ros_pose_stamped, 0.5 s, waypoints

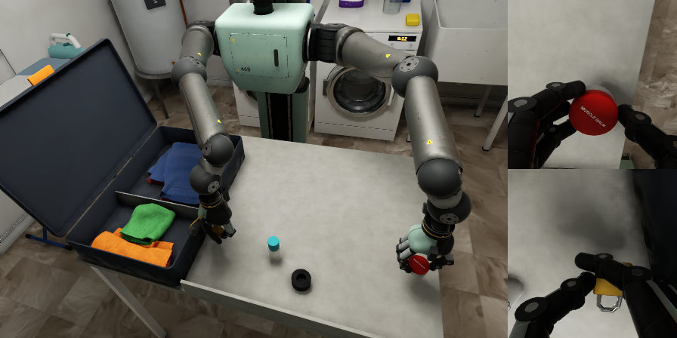R 660 33 83, 0 0 -100, -25 -97 0, 36, tips 0 -5 143, 23 -7 143, 0 48 147, -23 44 147. L 608 556 83, -1 0 -100, -1 100 0, 45, tips 0 33 145, 23 -16 147, 0 -29 147, -23 -22 147. Base. Camera 1099 368 853, -65 -30 -70, -32 94 -10
right_pose: {position: {x: 0.6604, y: 0.0325, z: 0.0831}, orientation: {x: 0.992, y: -0.124, z: 0.002, w: 0.002}}
right_gripper: {position: 0.0362}
right_thumb: {thumb_x: 0.0000, thumb_y: -0.0055, thumb_z: 0.1429}
right_index: {index_x: 0.0230, index_y: -0.0070, index_z: 0.1430}
right_middle: {middle_x: 0.0000, middle_y: 0.0484, middle_z: 0.1468}
right_ring: {ring_x: -0.0230, ring_y: 0.0442, ring_z: 0.1467}
left_pose: {position: {x: 0.6085, y: 0.5557, z: 0.0832}, orientation: {x: 0.003, y: -1.000, z: 0.000, w: 0.004}}
left_gripper: {position: 0.0448}
left_thumb: {thumb_x: 0.0000, thumb_y: 0.0332, thumb_z: 0.1448}
left_index: {index_x: 0.0230, index_y: -0.0159, index_z: 0.1465}
left_middle: {middle_x: 0.0000, middle_y: -0.0293, middle_z: 0.1467}
left_ring: {ring_x: -0.0230, ring_y: -0.0216, ring_z: 0.1469}
base: {forward: 0.0000, left: 0.0000, turn_left: 0.000}

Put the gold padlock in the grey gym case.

right_pose: {position: {x: 0.6576, y: 0.0100, z: 0.1489}, orientation: {x: 0.995, y: -0.100, z: 0.003, w: 0.009}}
right_gripper: {position: 0.0213}
right_thumb: {thumb_x: 0.0000, thumb_y: 0.0032, thumb_z: 0.1383}
right_middle: {middle_x: 0.0000, middle_y: 0.0419, middle_z: 0.1469}
right_ring: {ring_x: -0.0230, ring_y: 0.0337, ring_z: 0.1457}
left_pose: {position: {x: 0.6036, y: 0.5121, z: 0.1336}, orientation: {x: 0.003, y: -1.000, z: 0.000, w: 0.004}}
left_gripper: {position: 0.0298}
left_thumb: {thumb_x: 0.0000, thumb_y: 0.0223, thumb_z: 0.1425}
left_index: {index_x: 0.0230, index_y: -0.0105, index_z: 0.1448}
left_middle: {middle_x: 0.0000, middle_y: -0.0227, middle_z: 0.1456}
left_ring: {ring_x: -0.0230, ring_y: -0.0147, ring_z: 0.1450}
